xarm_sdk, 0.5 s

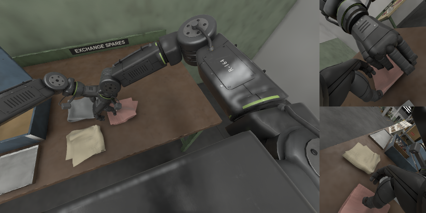R 436 111 56, 0 -12 -99, 2 99 -12, 41, tips 13 12 104, 20 66 105, 5 66 105, -8 34 55, -18 33 50. L 517 115 53, 0 -12 -99, 0 99 -12, 40, tips 13 -13 104, 20 -66 105, 5 -66 105, -8 -34 55, -18 -33 50. Base. Head -20 58. Camera 120 -22 544, 49 -18 -85, -34 -94 0
right.set_servo_cartesian([435.5, 110.6, 55.6, -173.1, 0.0, 179.0])
right.set_gripper_position(435)
right.move_thumb(13.0, 12.2, 104.4)
right.move_index(20.2, 66.2, 105.0)
right.move_middle(5.5, 65.8, 104.9)
right.move_ring(-8.2, 34.1, 55.5)
right.move_little(-17.6, 33.2, 50.0)
left.set_servo_cartesian([517.4, 115.5, 52.6, -173.0, 0.1, 179.9])
left.set_gripper_position(426)
left.move_thumb(13.0, -12.9, 104.3)
left.move_index(19.8, -65.8, 105.1)
left.move_middle(5.2, -66.0, 105.0)
left.move_ring(-8.0, -34.3, 55.1)
left.move_little(-17.8, -32.9, 50.1)
base.move(0.0, 0.0, 0.0)
head.move(-19.8, 58.0)

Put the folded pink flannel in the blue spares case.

right.set_servo_cartesian([445.7, 35.9, 102.0, -178.0, -0.1, 169.6])
right.set_gripper_position(432)
right.move_thumb(13.1, 11.8, 104.3)
right.move_index(20.2, 66.1, 105.0)
right.move_middle(5.5, 65.7, 104.9)
right.move_little(-17.4, 33.3, 50.2)
left.set_servo_cartesian([523.7, 139.3, 99.6, -178.0, 0.0, 188.0])
left.set_gripper_position(430)
left.move_thumb(12.9, -12.3, 104.7)
left.move_index(19.8, -66.2, 105.1)
left.move_middle(5.2, -65.8, 105.0)
left.move_ring(-8.0, -34.3, 54.4)
left.move_little(-17.7, -32.9, 50.1)
base.move(0.0, 0.3, 0.0)
